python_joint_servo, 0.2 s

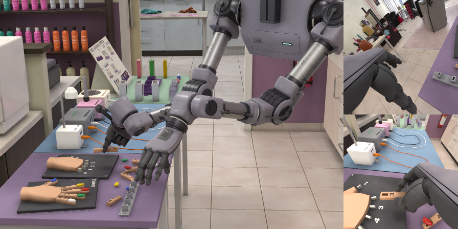R joints 31 -2 58 -39 -106 160, 531 -387 74, 31 -39 -87, -88 -46 -11, 5, tips 14 31 124, 21 58 126, 5 45 64, -12 42 56, -28 40 51. L joints 33 -17 73 159 62 -168, 677 17 139, 14 -4 -99, -98 -11 -14, 96, tips 15 12 123, 26 -105 124, 5 -106 125, -16 -106 122, -40 -102 103. Torso joints 498. Base. Camera 1586 1016 739, -67 -68 -30, -71 71 -2
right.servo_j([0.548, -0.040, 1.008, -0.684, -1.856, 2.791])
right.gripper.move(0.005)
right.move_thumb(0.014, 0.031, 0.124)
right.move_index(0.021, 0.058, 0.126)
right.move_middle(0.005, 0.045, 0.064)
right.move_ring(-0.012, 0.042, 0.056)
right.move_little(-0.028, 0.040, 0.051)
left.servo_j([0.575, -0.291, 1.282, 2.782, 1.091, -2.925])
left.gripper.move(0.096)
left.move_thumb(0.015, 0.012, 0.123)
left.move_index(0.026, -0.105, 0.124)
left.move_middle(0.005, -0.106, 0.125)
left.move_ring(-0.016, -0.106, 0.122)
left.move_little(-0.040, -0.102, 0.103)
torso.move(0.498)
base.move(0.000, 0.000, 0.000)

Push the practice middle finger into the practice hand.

right.servo_j([0.541, -0.042, 1.017, -0.685, -1.860, 2.789])
right.gripper.move(0.000)
right.move_thumb(0.017, 0.044, 0.120)
right.move_index(0.020, 0.045, 0.121)
right.move_little(-0.027, 0.039, 0.052)
left.servo_j([0.567, -0.291, 1.292, 2.782, 1.095, -2.929])
base.move(0.034, -0.014, 0.001)
